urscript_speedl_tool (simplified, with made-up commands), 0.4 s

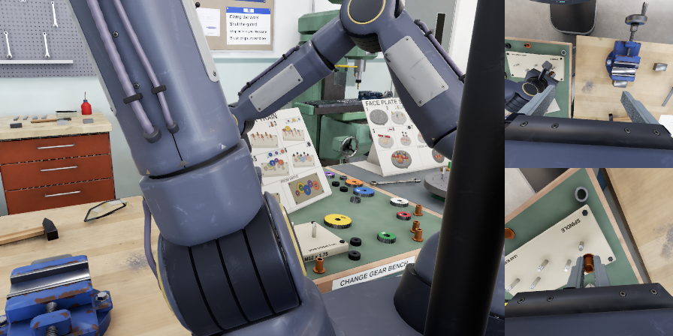R -35 356 772, -1 100 1, -100 -1 -2, 15. L -161 32 623, 0 100 0, -90 0 -45, 110. Base. Camera 449, 0 29 96, 100 -1 0

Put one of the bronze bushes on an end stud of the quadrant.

right: speedl(in_tool([0.025, -0.025, 0.018, 0.02, 0.01, -0.03]), a=5)
right: rq_move(255)
left: speedl(in_tool([-0.001, -0.001, 0.000, 0.00, 0.00, 0.00]), a=5)
left: rq_move(0)
set_base([0.000, 0.000, 0.000])
